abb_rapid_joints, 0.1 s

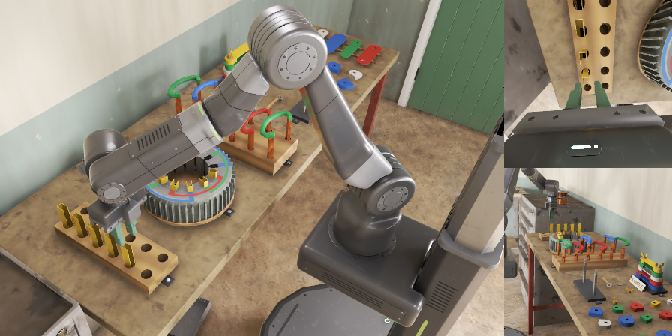R joints -50 43 75 0 63 50, 462 385 127, 0 -1 -100, 1 -100 1, 24. Torso joints 431. Base. Camera -65 776 891, 37 -64 -67, -84 -54 5
MoveAbsJ [-50.5,42.8,74.6,-0.3,63.0,50.2], vmax, fine, tool0;
g_MoveTo 23.8;
Set_torso [431.1];
Set_base [0.0,0.0,0.0];

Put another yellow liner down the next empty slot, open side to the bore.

MoveAbsJ [-50.8,44.7,74.8,0.1,60.3,50.4], vmax, fine, tool0;
g_MoveTo 24.4;
Set_base [0.0,0.1,0.0];
